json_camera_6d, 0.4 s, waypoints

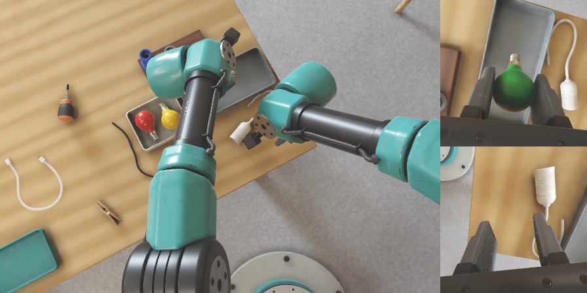R 114 -37 898, -20 32 93, -77 -64 5, 46. L -1 -153 903, 42 -13 90, 53 84 -13, 44. Camera 964, 0 -16 -99
{"right": {"position": [0.114, -0.037, 0.898], "rotation": [-0.607, 0.701, -0.374, -0.769, -0.637, 0.054], "gripper": 0.046}, "left": {"position": [-0.001, -0.153, 0.903], "rotation": [0.733, -0.534, -0.420, 0.533, 0.836, -0.133], "gripper": 0.044}}

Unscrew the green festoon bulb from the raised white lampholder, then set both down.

{"right": {"position": [0.183, -0.016, 0.861], "rotation": [-0.607, 0.701, -0.375, -0.770, -0.636, 0.057], "gripper": 0.046}, "left": {"position": [0.018, -0.159, 0.941], "rotation": [0.733, -0.534, -0.422, 0.534, 0.836, -0.130], "gripper": 0.037}}
